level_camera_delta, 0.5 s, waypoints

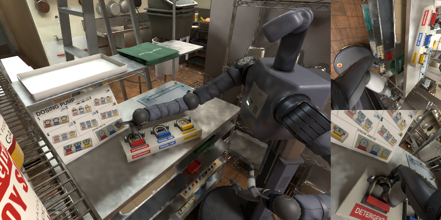R -175 691 785, 0 100 1, -42 -1 91, 2, tips 18 34 106, 18 58 107, 7 45 63, -10 43 56, -22 42 51. L 309 669 513, 8 5 100, 51 -86 0, 96, tips 15 12 123, 21 -106 124, 4 -106 125, -13 -107 122, -28 -104 102. Base. Camera 771, -1 56 83, 100 1 0

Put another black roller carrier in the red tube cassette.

R500500498500493500498t500506497i501494497m500500500r500500500l501499501 L500500500 B500500500
